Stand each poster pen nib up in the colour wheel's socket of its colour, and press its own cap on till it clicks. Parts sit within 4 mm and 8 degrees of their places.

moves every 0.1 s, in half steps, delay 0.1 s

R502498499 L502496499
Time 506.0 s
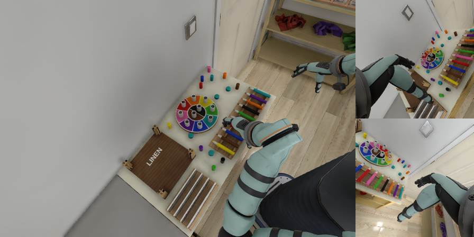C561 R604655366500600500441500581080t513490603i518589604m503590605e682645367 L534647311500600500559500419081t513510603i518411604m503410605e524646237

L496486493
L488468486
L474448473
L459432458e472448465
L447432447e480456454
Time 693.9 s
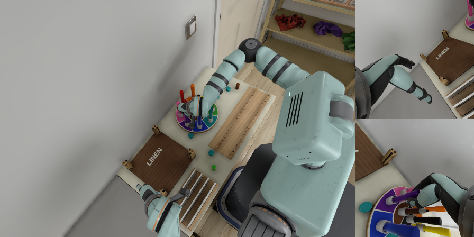C561 R487702363507599512419498558009t514525605i513554605m506539552e556638395 L463669267500600500581500442081t513510603i518411604m503410605e492644182

R504434498500496500500t500493500i500506500m500499502
R507426492500490500500t500488500i500512501m500499504
R516442475500480500500t499490500m499500505
R526466455500470500500i500505500m499500505
R537486433500466500500i500501500m500500505
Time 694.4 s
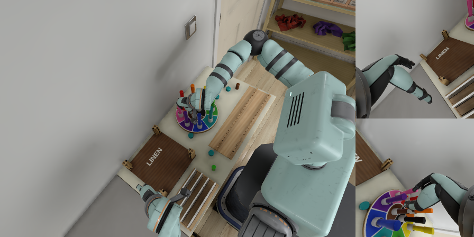C561 R490686359505599513413498549025t513514605i513565606m505538557e560629396 L463669267500600500581500442081t513510603i518411604m503410605e492644182

R546498416501464497500m500499504
R548508411499462498500m500499503
R547516409499462498500
R548524411499462498500
R547532414499462498500
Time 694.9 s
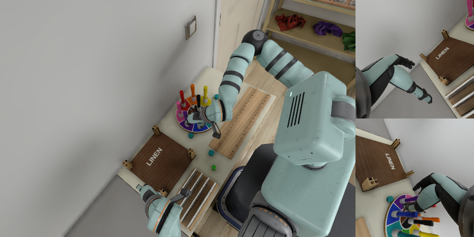C561 R501688336501599515401499515026t513512605i513566606m505537562e555630392 L463669267500600500581500442081t513510603i518411604m503410605e492644182

R546540416499462498500
R543546420497462499500
R542554425497462499500
R538562432499462498500
R533568439500464500500
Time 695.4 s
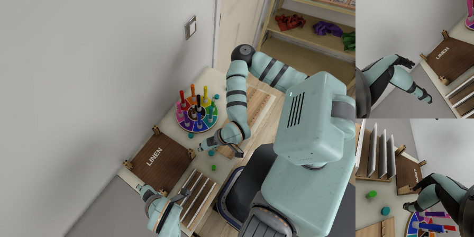C561 R512700315497599514402500482026t513512605i513566606m505537562e547639386 L463669267500600500581500442081t513510603i518411604m503410605e492644182

R526572452498470501500
R519562472497480499500
R511544487499490498500
R505522497500496500500
hold
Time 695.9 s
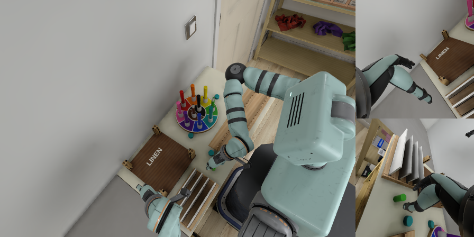C561 R517718304495599513409500459026t513512605i513566606m505537562e544657381 L463669267500600500581500442081t513510603i518411604m503410605e492644182

R502498499
hold
hold
hold
R504530500t500506500i500495500
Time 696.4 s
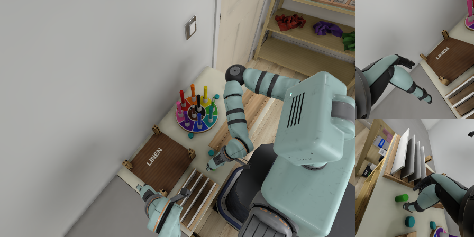C561 R517719304494599513409500459026t513512605i513566606m505537562e544658381 L463669267500600500581500442081t513510603i518411604m503410605e492644182

R504558500
R504544500t500506500i500494500
R503520501t500506500i500494500
Rt500505500i500494500
Rt500506500i500494500
